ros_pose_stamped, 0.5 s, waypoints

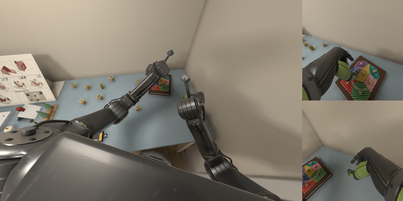R 455 -72 162, 52 33 -79, 52 -85 -1, 12, tips 15 28 124, 15 66 126, 6 44 75, -10 40 66, -21 40 59. L 630 140 118, 46 -19 -87, -37 -93 0, 26, tips 15 -18 124, 15 -75 126, 7 -43 71, -10 -42 61, -22 -39 57. Base. Camera 91 20 608, 53 16 -83, 28 -96 0
right_pose: {position: {x: 0.4554, y: -0.0724, z: 0.1623}, orientation: {x: -0.911, y: -0.253, z: -0.311, w: 0.093}}
right_gripper: {position: 0.0119}
right_thumb: {thumb_x: 0.0152, thumb_y: 0.0278, thumb_z: 0.1244}
right_index: {index_x: 0.0151, index_y: 0.0656, index_z: 0.1259}
right_middle: {middle_x: 0.0062, middle_y: 0.0438, middle_z: 0.0745}
right_ring: {ring_x: -0.0097, ring_y: 0.0400, ring_z: 0.0661}
right_little: {little_x: -0.0211, little_y: 0.0395, little_z: 0.0590}
left_pose: {position: {x: 0.6297, y: 0.1401, z: 0.1185}, orientation: {x: 0.948, y: -0.183, z: 0.254, w: 0.050}}
left_gripper: {position: 0.0262}
left_thumb: {thumb_x: 0.0154, thumb_y: -0.0182, thumb_z: 0.1243}
left_index: {index_x: 0.0149, index_y: -0.0755, index_z: 0.1257}
left_middle: {middle_x: 0.0065, middle_y: -0.0432, middle_z: 0.0709}
left_ring: {ring_x: -0.0099, ring_y: -0.0417, ring_z: 0.0612}
left_little: {little_x: -0.0216, little_y: -0.0391, little_z: 0.0565}
base: {forward: 0.0000, left: 0.0000, turn_left: 0.000}

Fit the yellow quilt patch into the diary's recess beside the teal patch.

right_pose: {position: {x: 0.4557, y: -0.0722, z: 0.1620}, orientation: {x: -0.911, y: -0.253, z: -0.311, w: 0.092}}
right_gripper: {position: 0.0124}
right_thumb: {thumb_x: 0.0147, thumb_y: 0.0275, thumb_z: 0.1244}
right_index: {index_x: 0.0149, index_y: 0.0663, index_z: 0.1258}
right_middle: {middle_x: 0.0061, middle_y: 0.0439, middle_z: 0.0747}
right_ring: {ring_x: -0.0098, ring_y: 0.0399, ring_z: 0.0661}
right_little: {little_x: -0.0209, little_y: 0.0396, little_z: 0.0591}
left_pose: {position: {x: 0.6031, y: 0.1725, z: 0.1510}, orientation: {x: 0.949, y: -0.184, z: 0.252, w: 0.047}}
left_gripper: {position: 0.0268}
left_thumb: {thumb_x: 0.0156, thumb_y: -0.0178, thumb_z: 0.1243}
left_index: {index_x: 0.0150, index_y: -0.0762, index_z: 0.1257}
left_middle: {middle_x: 0.0057, middle_y: -0.0432, middle_z: 0.0738}
left_ring: {ring_x: -0.0099, ring_y: -0.0417, ring_z: 0.0643}
left_little: {little_x: -0.0215, little_y: -0.0389, little_z: 0.0592}
base: {forward: -0.0001, left: 0.0002, turn_left: 0.000}
